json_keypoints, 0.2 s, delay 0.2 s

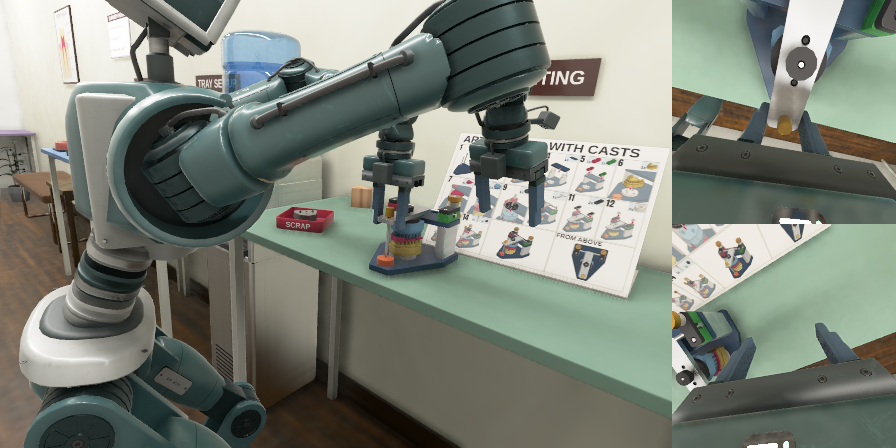R 548 -224 156, 31 6 -95, 16 -99 -1, 84. L 418 -59 106, 0 0 -100, 41 -91 0, 40. Base. Camera -4 -703 313, 41 87 -28, 91 -42 4
{"right": {"points": [510.8, -230.2, 269.8, 539.6, -172.2, 156.2, 555.9, -274.9, 155.4]}, "left": {"points": [418.0, -58.8, 226.4, 430.1, -86.3, 106.4, 405.2, -31.5, 106.4]}, "base": [0.0, 0.0, 0.000]}

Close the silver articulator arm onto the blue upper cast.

{"right": {"points": [510.9, -230.2, 269.7, 539.7, -172.2, 156.1, 556.0, -274.9, 155.4]}, "left": {"points": [418.0, -58.8, 225.4, 434.7, -96.4, 105.4, 400.7, -21.4, 105.4]}, "base": [-0.3, 0.1, 0.000]}
